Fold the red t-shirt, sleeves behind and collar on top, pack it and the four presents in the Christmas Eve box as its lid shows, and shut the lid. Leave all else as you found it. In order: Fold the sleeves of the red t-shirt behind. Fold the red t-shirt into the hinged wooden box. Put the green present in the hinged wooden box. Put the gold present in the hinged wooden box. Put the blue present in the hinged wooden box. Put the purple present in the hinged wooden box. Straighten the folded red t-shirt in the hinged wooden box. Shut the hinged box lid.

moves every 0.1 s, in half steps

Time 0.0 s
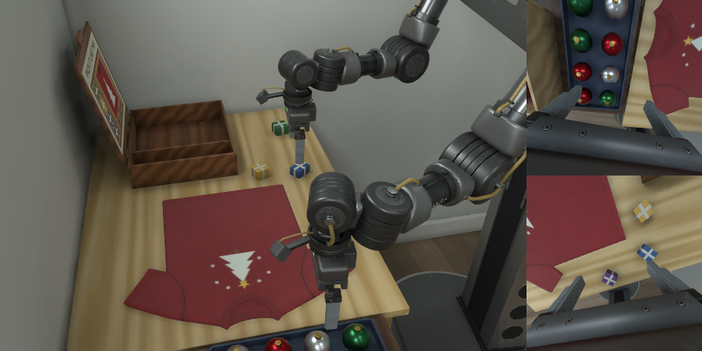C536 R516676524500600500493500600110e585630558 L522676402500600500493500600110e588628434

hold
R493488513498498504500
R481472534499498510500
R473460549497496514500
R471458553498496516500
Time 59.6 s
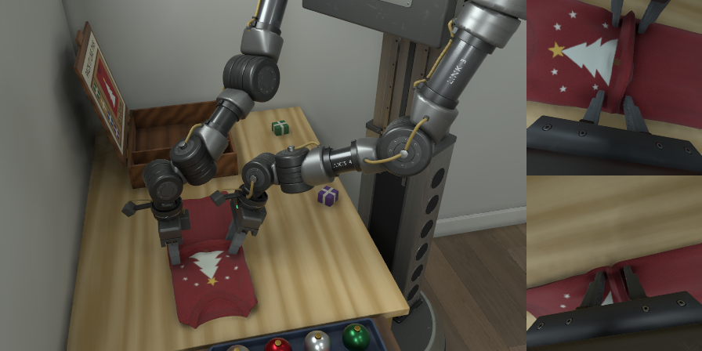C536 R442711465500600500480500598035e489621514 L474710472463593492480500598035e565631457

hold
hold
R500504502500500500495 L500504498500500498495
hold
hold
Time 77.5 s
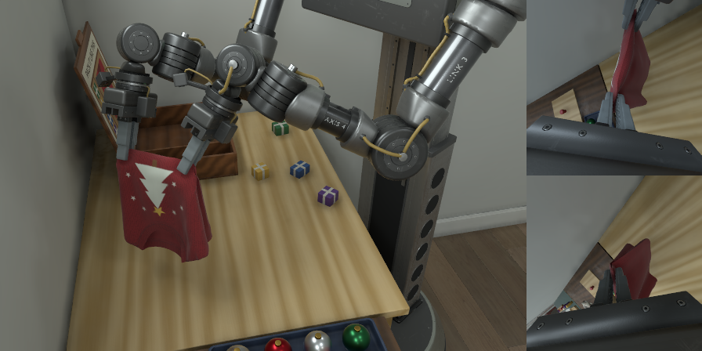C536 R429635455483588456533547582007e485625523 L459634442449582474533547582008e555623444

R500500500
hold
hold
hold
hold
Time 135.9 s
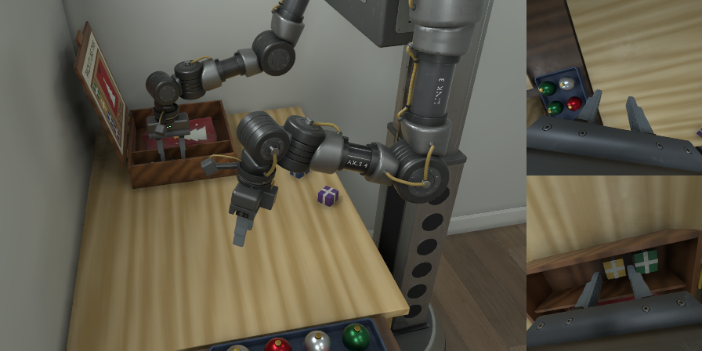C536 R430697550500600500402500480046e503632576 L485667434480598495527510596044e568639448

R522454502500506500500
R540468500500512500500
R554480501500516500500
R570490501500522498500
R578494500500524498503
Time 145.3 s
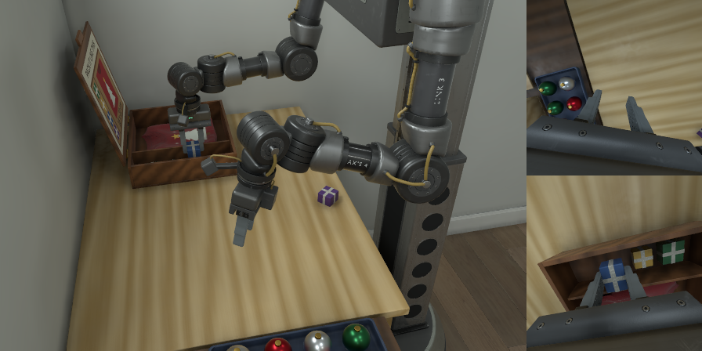C536 R444695554500600500402500480036e517637579 L485667434480598495527510596044e568639448

R498538498
R500534500
R500530500
R500526500
R500522500
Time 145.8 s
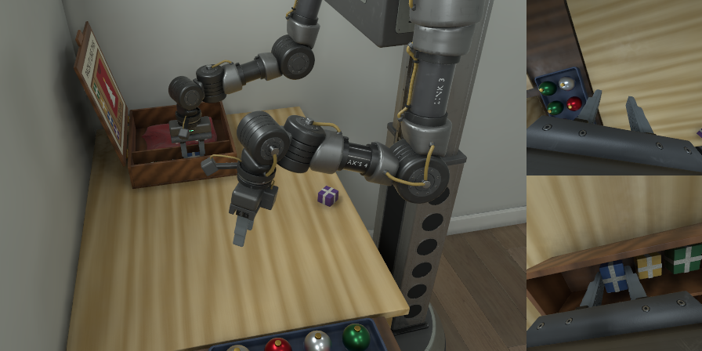C536 R444704553500600500402500480036e515636581 L485667434480598495527510596044e568639448

R500522500
R500522500
hold
R500504502
hold
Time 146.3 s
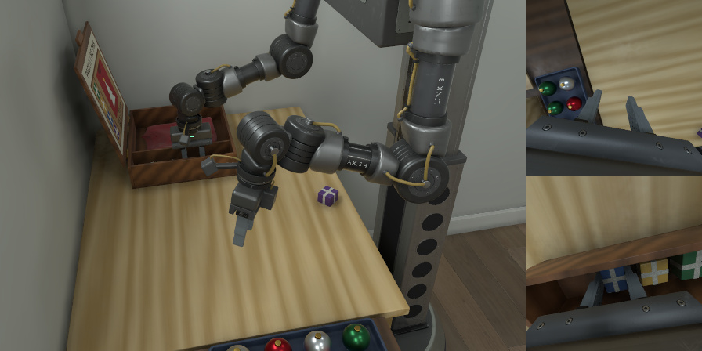C536 R444708553500600500402500480036e514636581 L485667434480598495527510596044e568639448

hold
hold
R500500498500500500508
hold
hold
hold
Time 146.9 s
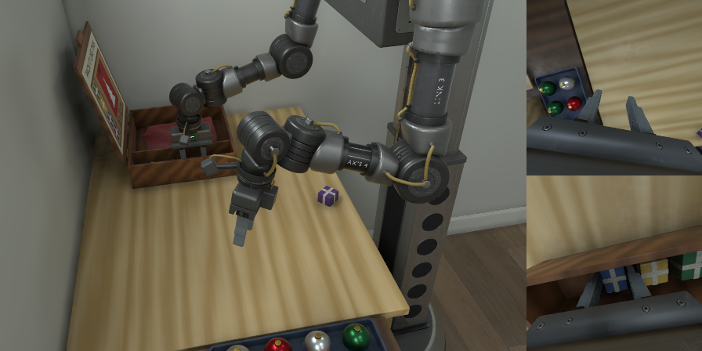C536 R444708553500600500402500480044e514636581 L485667434480598495527510596044e568639448

hold
hold
R500488500
R500476500
R502470500
R502468500
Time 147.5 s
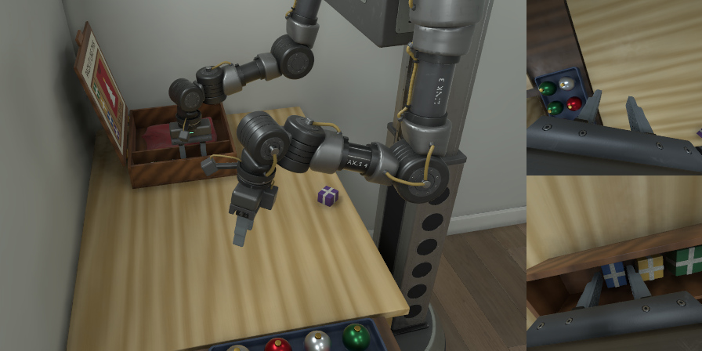C536 R444704553500600500402500480044e515636581 L485667434480598495527510596044e568639448

R502458502
R504448502
R512448497500498500500
R521456494500496500500
R539468486500492500500
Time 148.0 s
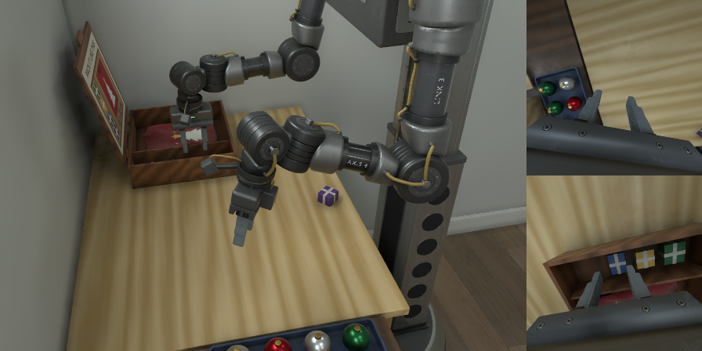C536 R447692553500600500402500479044e520637578 L485667434480598495527510596044e568639448

R552478479500488500503
R564488476502486500500
R574496473502484498500
R575500470500482498500
R575498468498484500503
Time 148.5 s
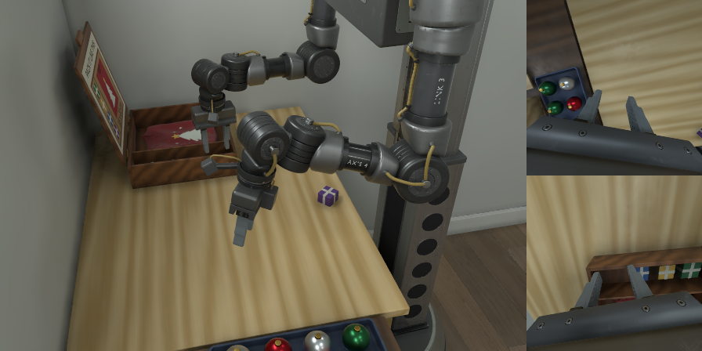C536 R464689546500600500406500465047e533639578 L485667434480598495527510596044e568639448

R575498468500484500500
R575498470500482500500
R575498470500482498500
R575498470500484498500
R575498470500484500500
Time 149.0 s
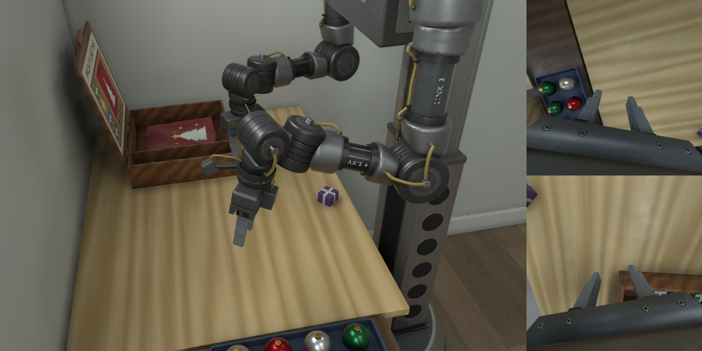C536 R484688538500600500413500451050e546639582 L485667434480598495527510596044e568639448

R577498470500482500504
R577498470500482498500
R573498471500484498505e520496524
R575498468498484500500
R575498470498482500500
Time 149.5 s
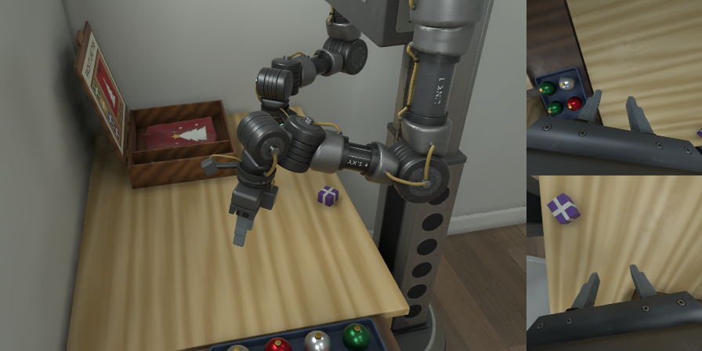C536 R504687530499600500421500438055e552638589 L485667434480598495527510596044e568639448

R575498470500482498500
R575498470500484498503
R575498468500484498500
R575498468500482500500
R570504473500484500500
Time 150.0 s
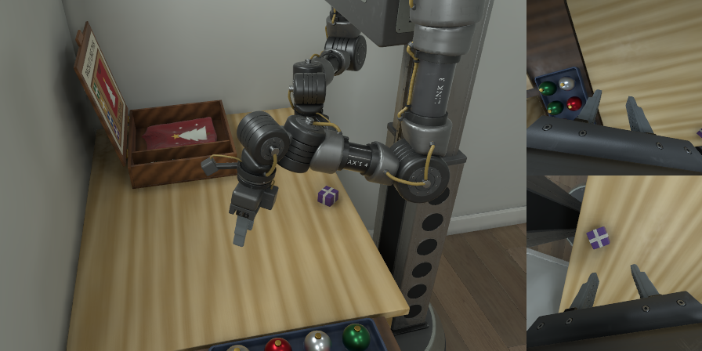C536 R524687522499600500432500427058e552638592 L485667434480598495527510596044e568639448

R560510478500488498500
R546520481500492498500
R535530485500494498500
R521542492500496500500
R514544497
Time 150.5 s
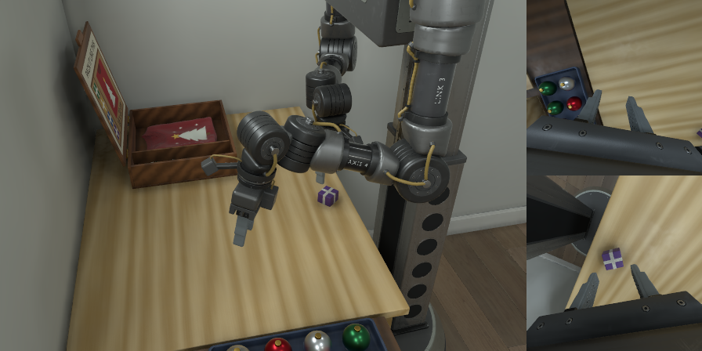C536 R536693517500600501438500422058e547639592 L485667434480598495527510596044e568639448

R506528499
hold
R500500500
hold
R500504500
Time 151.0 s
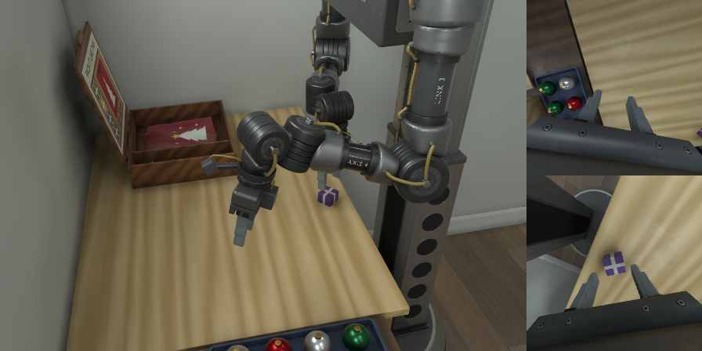C536 R537697517500600500438500421058e544639592 L485667434480598495527511596044e568639448

R500518500
R498534500
R498542500
R498542500
R500530500
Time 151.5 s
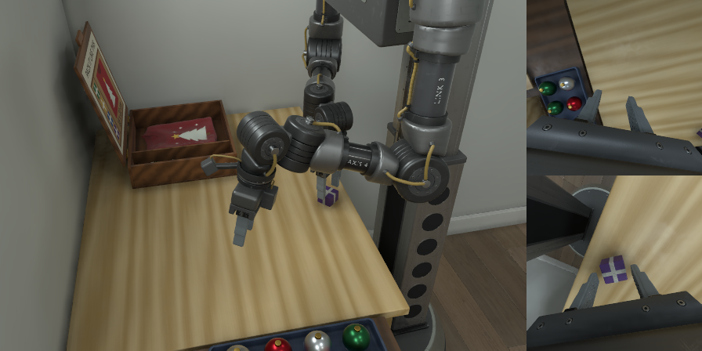C536 R537705517500600501438500421058e537639592 L485667434480598495527510596044e568639448

R500520500
R502514500
R500512500
R500508500
hold
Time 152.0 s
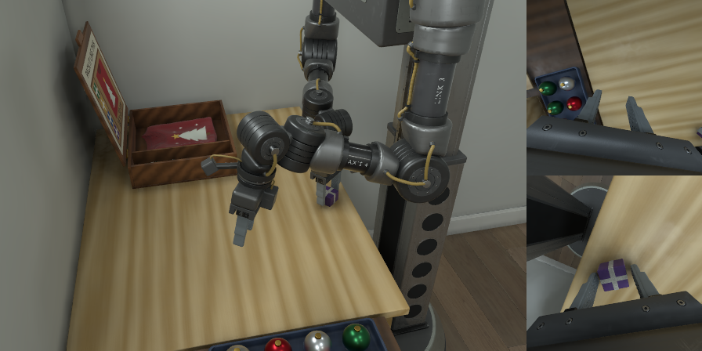C536 R537709517500600500438500421058e534639591 L485667434480598495527510596044e568639448

hold
R500498500500500500497
hold
hold
R502500500500500500497
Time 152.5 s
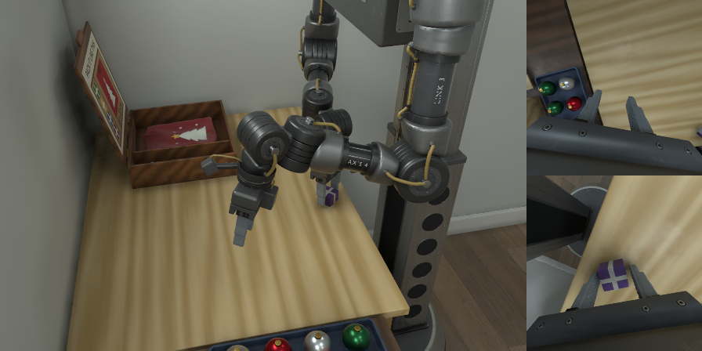C536 R537709517500600500438500421055e534639591 L485667434480598495527510596044e568639448

hold
R500500500500500500497
hold
R500500502500500500497
hold
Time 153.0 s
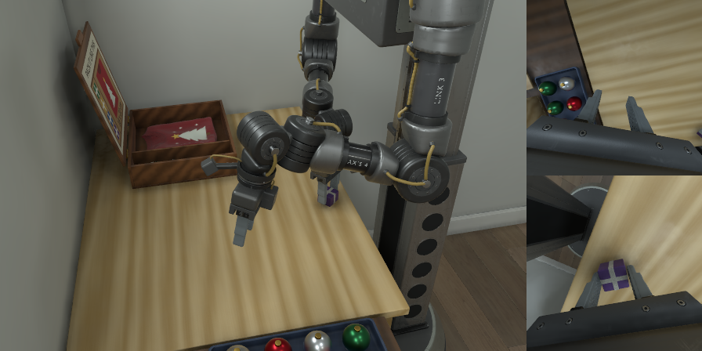C536 R537709517500600500438500421046e534639591 L485667434480598495527510596044e568639448

R500500500500500500497
hold
R500500500500500500497
hold
R500500500500500500497
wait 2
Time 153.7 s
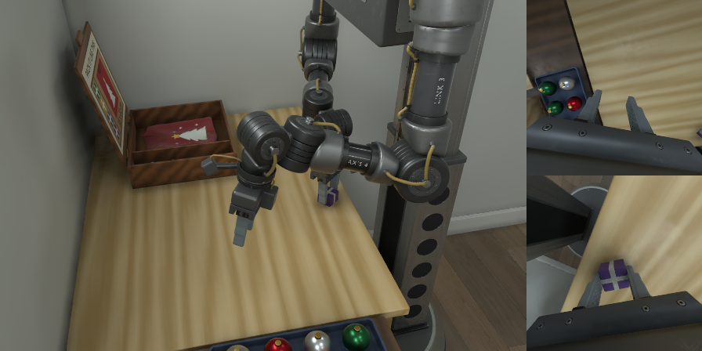C536 R537709517500600500438500421042e534639591 L485667434480598495527510596044e568639448

R496486502
R490472505500502500500
R485466508500504500500
R477468510500506500500
R468470517500510500500
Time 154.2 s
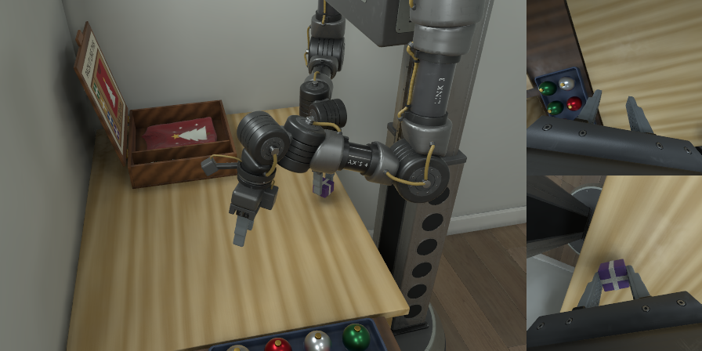C536 R533702519500600500435500424042e540639593 L485667434480598495527510596044e568639448

R456472522500512500500
R446474527500514500500
R442476528500516500500
R439476530500516502500
R439476530500516502500
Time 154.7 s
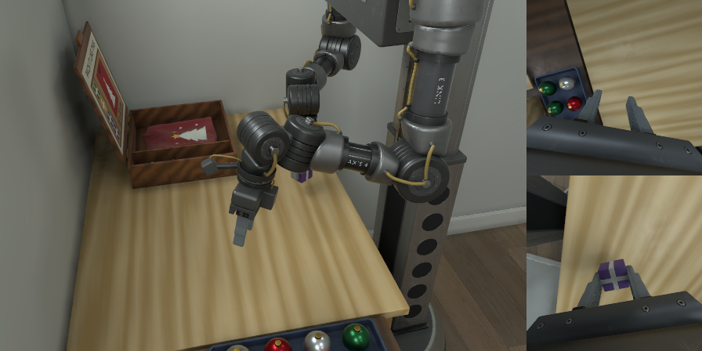C536 R518695527500600500425500433042e549639595 L485667434480598495527510596044e568639448

R439476530500516500500
R439476530500516500500
R441476530500516502500
R441476530500516502500
R439478530502518500500
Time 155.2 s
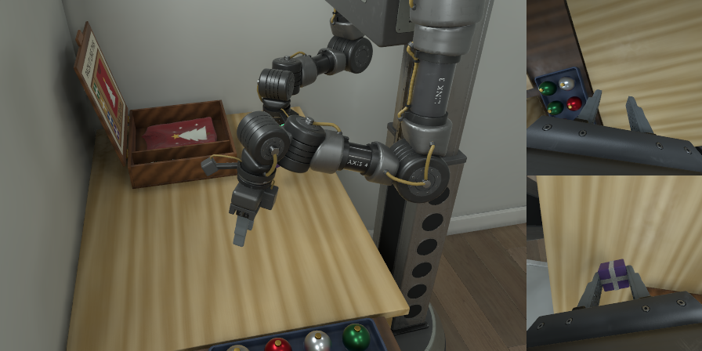C536 R502689535500600500416500445042e555638589 L485667434480598495527510596044e568639448

R441480530502516500500
R440484528500516502500
R440490528500514502500
R440494528500514500500
R443498530500514500500
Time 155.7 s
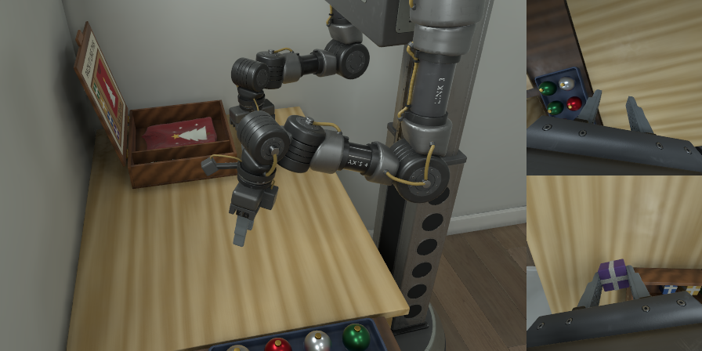C536 R488686542500600500410500456042e552638582 L485667434480598495527510596044e568639448

R442498528500514502500
R444498528502514502500
R442498528502514500500
R444498528500514500500
R442496528500516502500
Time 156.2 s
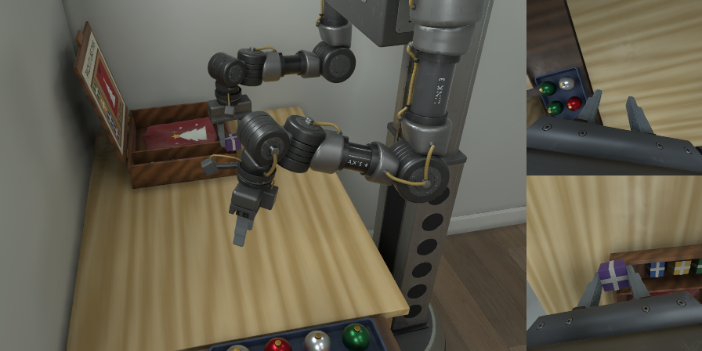C536 R471686550500600500405500470042e543639578 L485667434480598495527510596044e568639448

R444498528500514500500
R448502527500512500500
R456506522500510500500
R467514515500508502500
R479524510
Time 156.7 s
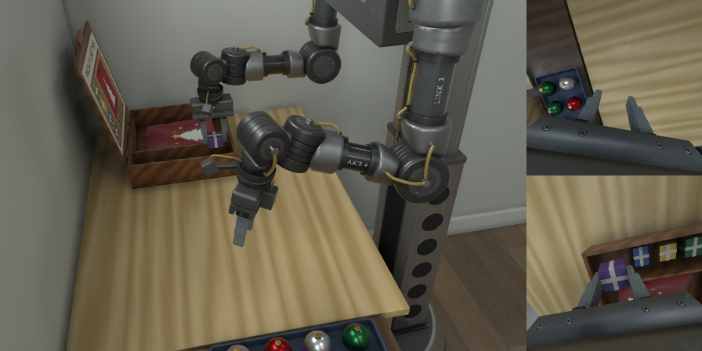C536 R460688556500600500402500479042e533639578 L485667434480598495527510596044e568639448

R489530507500502500500
R496534504
R500538500
R500538500
R500536500
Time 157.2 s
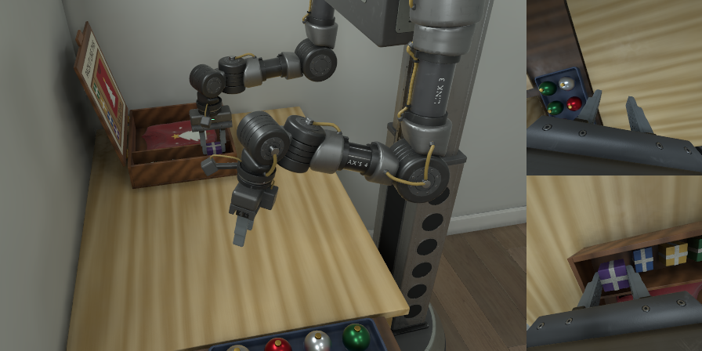C536 R459698556500600500402500480042e531639582 L485667434480598495527510596044e568639448

R500534500
R500530500
R500524500
R500520500
R500518500
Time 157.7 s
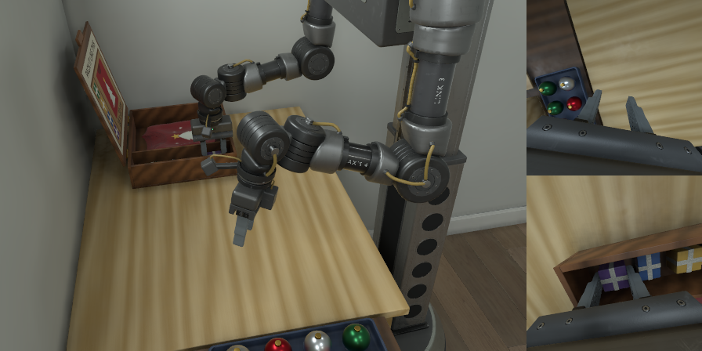C536 R459705556500600500402500480042e529639584 L485667434480598495527510596044e568639448

R500518500
R500516500
R500510500
hold
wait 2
R500500500500500500507
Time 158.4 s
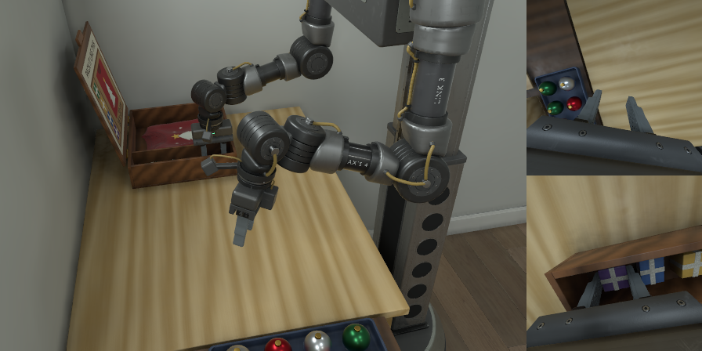C536 R458708556500600500402500479042e528639585 L485667434480598495527510596044e568639448

hold
hold
hold
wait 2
R500490500
R500478500
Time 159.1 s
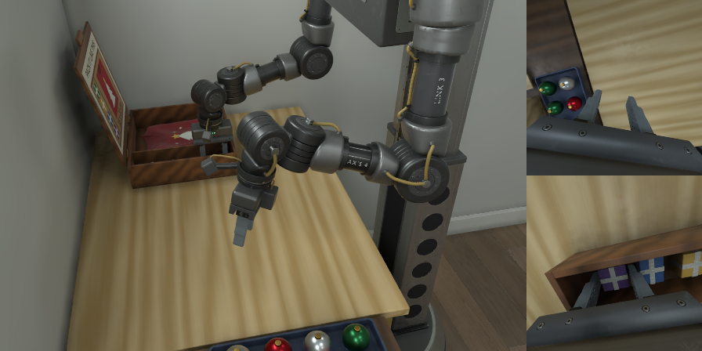C536 R458707556500600500402500479049e528639585 L485667434480598495527510596044e568639448

R502472500
R502468500
R502458500
R502448502
R504444502
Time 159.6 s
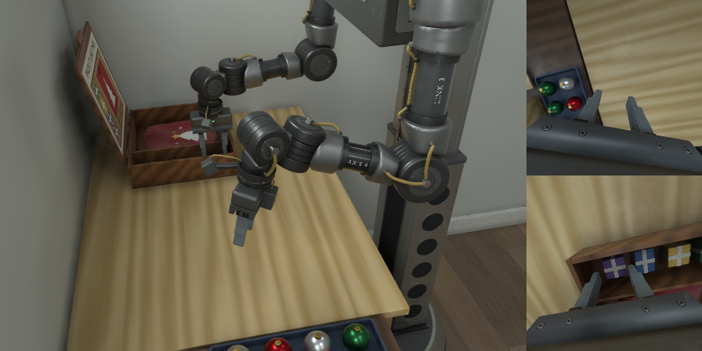C536 R459698556500600500402500479049e531639582 L485667434480598495527510596044e568639448

R500444502502500500497
R478460504
R453476511
R437486512500500500497
R435488512
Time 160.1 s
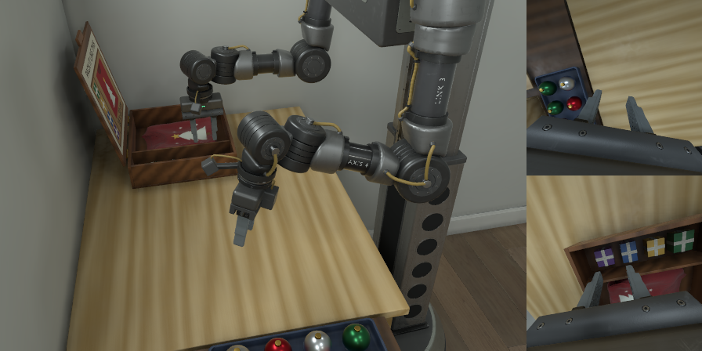C536 R453688558500600500402500479042e525638578 L485667434480598495527510596044e568639448

R439490512500500500497
R441492512
R439496512500500500497
R437502512
R437510510500500502497
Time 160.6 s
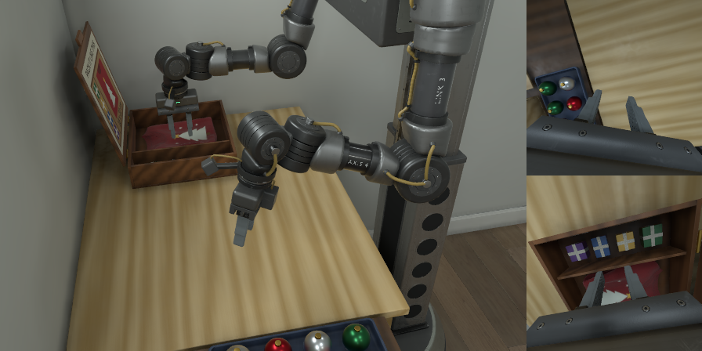C536 R434686562501600500402501479036e509634578 L485667434480598495527510596044e568639448

R439514510
R447516509500500500496
R454518507
R468526505
R480534502
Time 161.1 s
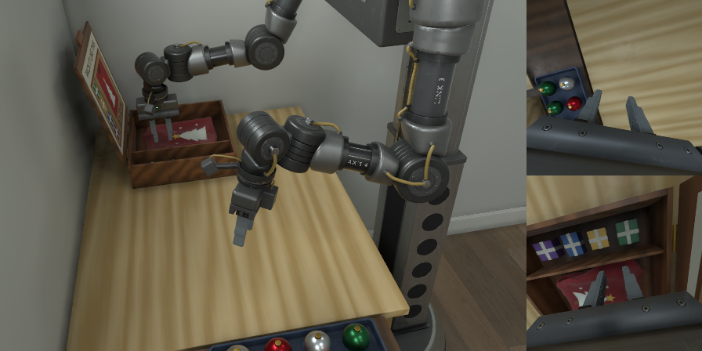C536 R421692564501600500402501479029e495629581 L485667434480598495527510596044e568639448

R490542501
R496542500
R500526500
hold
hold
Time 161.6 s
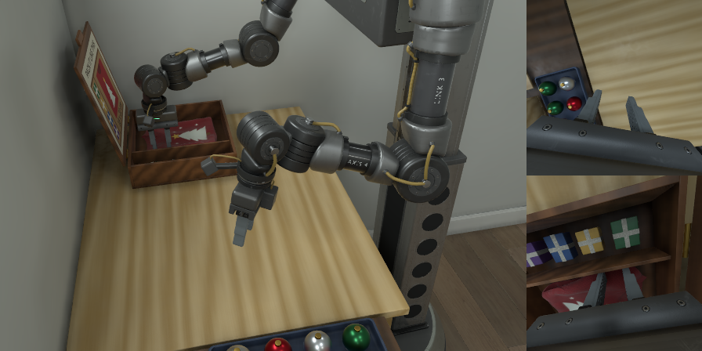C536 R420699564500600500402500479029e492627582 L485667434480598495527510596044e568639448

hold
R502514500
R500528500
R500532502
R500530502
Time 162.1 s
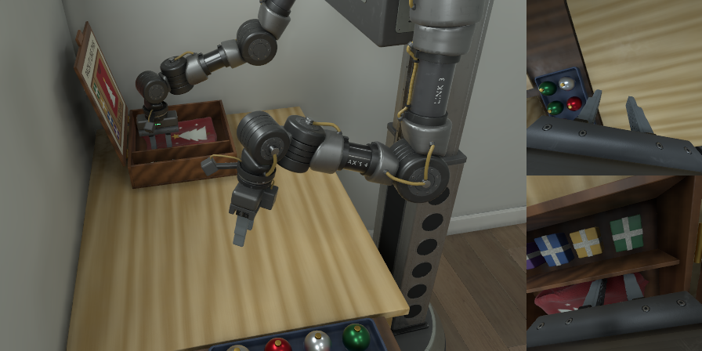C536 R420705564500600500402500479029e491626583 L485667434480598495527510596044e568639448

R502524500
R500514500
R500508500
R500508500
R500510498
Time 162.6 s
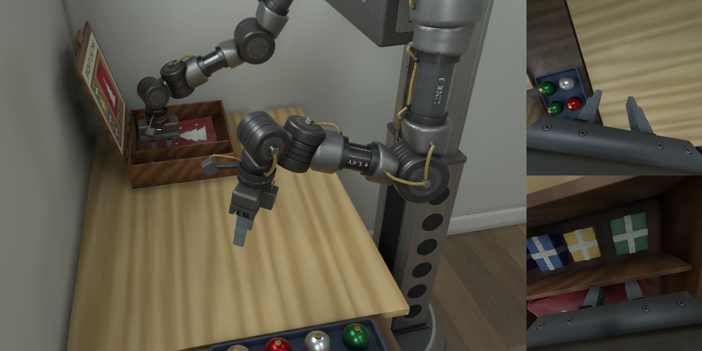C536 R420708564500600500402500479029e489625583 L485667434480598495527510596044e568639448

R500510500
R500506500
hold
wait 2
R500504504
R499502508
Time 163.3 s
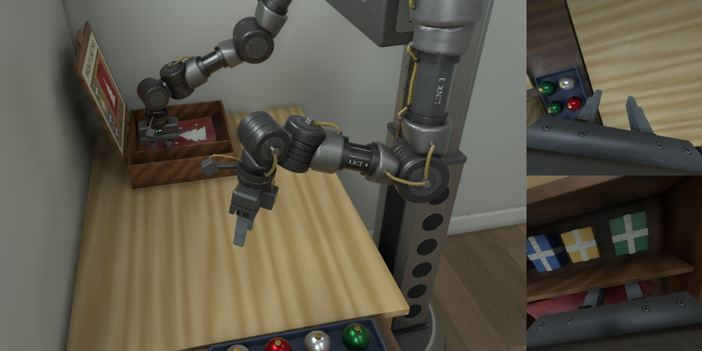C536 R420709564500600500402500479030e488625582 L485667434480598495527510596044e568639448

R499502512
R499504512
R499504512
R499502512
R499502512
